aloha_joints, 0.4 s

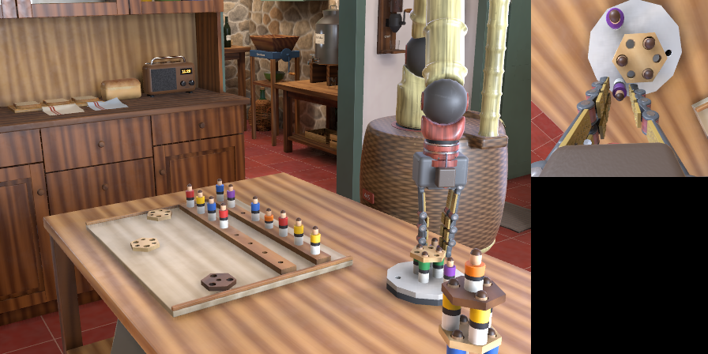R joints -60 23 36 86 -1 34 -12, 316 500 68, 1 0 -100, 96 -29 1, 28. Torso joints 268. Base. Camera 981 1478 537, -30 -91 -28, -95 32 -2
[-1.054, 0.394, 0.634, 1.507, -0.011, 0.596, -0.211, 0.21, 0.268, 0.000, 0.000, 0.000]

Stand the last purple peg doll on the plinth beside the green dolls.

[-1.041, 0.326, 0.610, 1.542, -0.009, 0.655, -0.225, 0.26, 0.268, 0.000, 0.000, 0.000]
